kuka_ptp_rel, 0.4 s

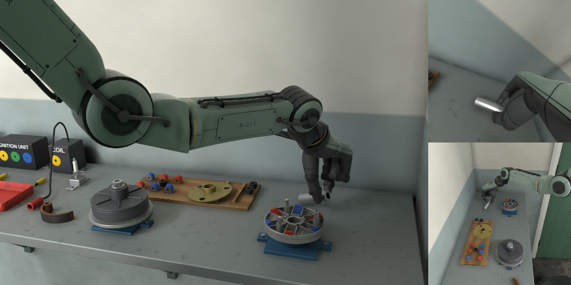R joints 50 28 58 14 -49 -23, 564 -483 44, 3 -2 -100, 84 -54 4, 7, tips 20 39 148, 21 77 150, 8 53 77, -13 51 68. Torso joints 818. Base. Camera -351 -447 493, 92 20 -34, 20 -98 -5

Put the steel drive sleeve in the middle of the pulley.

PTP_REL {A1 -2.21, A2 -1.73, A3 6.21, A4 -2.48, A5 -3.87, A6 4.05}
GRIP(0.0)
